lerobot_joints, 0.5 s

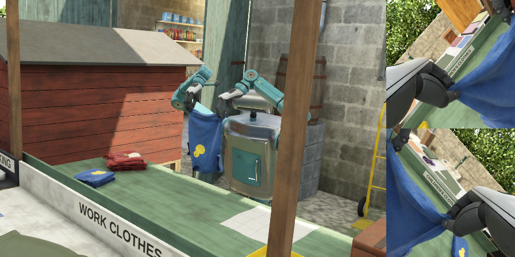R joints 137 32 -63 98 84 -102 53, 506 -114 412, 17 4 -98, 96 23 17, 0, tips 16 42 123, 19 57 125, 4 55 124. L joints 144 32 -74 96 90 -94 54, 509 99 413, 16 -4 -99, -96 24 -17, 0, tips 18 -43 123, 22 -57 126, 4 -54 124. Torso joints 166. Base. Camera 1865 1278 718, -69 -69 -20, -72 69 6
{"right_j1.pos": 136.7, "right_j2.pos": 31.9, "right_j3.pos": -62.9, "right_j4.pos": 98.0, "right_j5.pos": 84.4, "right_j6.pos": -101.6, "right_j7.pos": 53.2, "right_grip.pos": 0, "right_thumb_x.pos": 16.1, "right_thumb_y.pos": 42.3, "right_thumb_z.pos": 122.6, "right_index_x.pos": 18.9, "right_index_y.pos": 56.8, "right_index_z.pos": 125.2, "right_middle_x.pos": 4.5, "right_middle_y.pos": 54.5, "right_middle_z.pos": 124.2, "left_j1.pos": 144.2, "left_j2.pos": 31.9, "left_j3.pos": -73.7, "left_j4.pos": 96.3, "left_j5.pos": 89.9, "left_j6.pos": -93.8, "left_j7.pos": 54.0, "left_grip.pos": 0, "left_thumb_x.pos": 17.5, "left_thumb_y.pos": -42.7, "left_thumb_z.pos": 122.6, "left_index_x.pos": 21.8, "left_index_y.pos": -57.0, "left_index_z.pos": 125.7, "left_middle_x.pos": 4.3, "left_middle_y.pos": -53.8, "left_middle_z.pos": 124.4, "t1.pos": 165.8, "forward.pos": 0.0, "left.pos": 0.0, "turn_left.pos": 0.0}

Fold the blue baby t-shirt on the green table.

{"right_j1.pos": 136.7, "right_j2.pos": 31.9, "right_j3.pos": -62.8, "right_j4.pos": 98.0, "right_j5.pos": 84.4, "right_j6.pos": -101.6, "right_j7.pos": 53.2, "right_grip.pos": 0, "right_thumb_x.pos": 18.1, "right_thumb_y.pos": 63.9, "right_thumb_z.pos": 112.6, "right_index_x.pos": 19.6, "right_index_y.pos": 38.4, "right_index_z.pos": 117.2, "right_middle_x.pos": 4.5, "right_middle_y.pos": 48.6, "right_middle_z.pos": 120.9, "left_j1.pos": 144.2, "left_j2.pos": 31.9, "left_j3.pos": -73.6, "left_j4.pos": 96.3, "left_j5.pos": 89.9, "left_j6.pos": -93.8, "left_j7.pos": 54.0, "left_grip.pos": 1, "left_thumb_x.pos": 17.9, "left_thumb_y.pos": -63.7, "left_thumb_z.pos": 112.4, "left_index_x.pos": 19.4, "left_index_y.pos": -39.0, "left_index_z.pos": 118.2, "left_middle_x.pos": 4.6, "left_middle_y.pos": -46.9, "left_middle_z.pos": 121.0, "t1.pos": 165.8, "forward.pos": 0.1, "left.pos": 0.0, "turn_left.pos": 0.0}
